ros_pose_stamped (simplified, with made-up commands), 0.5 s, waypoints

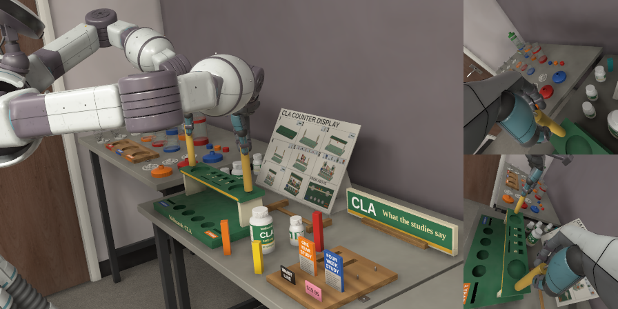R 703 -97 274, 2 1 -100, 25 97 2, 14, tips 22 41 153, 34 77 154, 9 74 154. L 606 262 270, 0 0 -100, -12 -99 0, 37, tips 22 -29 153, 34 -87 155, 9 -87 154. Base. Camera 269 -1640 744, 24 93 -29, 96 -28 -10
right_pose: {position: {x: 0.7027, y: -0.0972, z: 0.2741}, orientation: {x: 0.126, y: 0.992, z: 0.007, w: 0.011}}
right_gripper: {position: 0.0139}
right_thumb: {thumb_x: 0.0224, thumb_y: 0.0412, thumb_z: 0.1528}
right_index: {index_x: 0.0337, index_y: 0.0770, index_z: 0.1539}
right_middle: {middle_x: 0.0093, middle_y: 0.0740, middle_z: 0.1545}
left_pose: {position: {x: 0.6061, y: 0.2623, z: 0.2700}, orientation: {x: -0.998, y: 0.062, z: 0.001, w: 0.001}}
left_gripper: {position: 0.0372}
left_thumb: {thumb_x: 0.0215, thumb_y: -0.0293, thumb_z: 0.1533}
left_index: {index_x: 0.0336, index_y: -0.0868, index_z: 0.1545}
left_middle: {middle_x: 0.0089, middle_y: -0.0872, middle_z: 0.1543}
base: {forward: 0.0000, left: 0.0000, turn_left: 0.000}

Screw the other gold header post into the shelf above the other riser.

right_pose: {position: {x: 0.7027, y: -0.0972, z: 0.2701}, orientation: {x: 0.126, y: 0.992, z: 0.007, w: 0.011}}
right_gripper: {position: 0.0000}
right_thumb: {thumb_x: 0.0224, thumb_y: 0.0672, thumb_z: 0.1428}
right_index: {index_x: 0.0316, index_y: 0.0647, index_z: 0.1498}
right_middle: {middle_x: 0.0082, middle_y: 0.0593, middle_z: 0.1476}
left_pose: {position: {x: 0.6060, y: 0.2620, z: 0.2695}, orientation: {x: -0.998, y: 0.062, z: -0.004, w: 0.000}}
left_gripper: {position: 0.0360}
left_thumb: {thumb_x: 0.0215, thumb_y: -0.0312, thumb_z: 0.1533}
left_index: {index_x: 0.0336, index_y: -0.0854, index_z: 0.1545}
left_middle: {middle_x: 0.0089, middle_y: -0.0857, middle_z: 0.1543}
base: {forward: 0.0000, left: 0.0001, turn_left: 0.000}
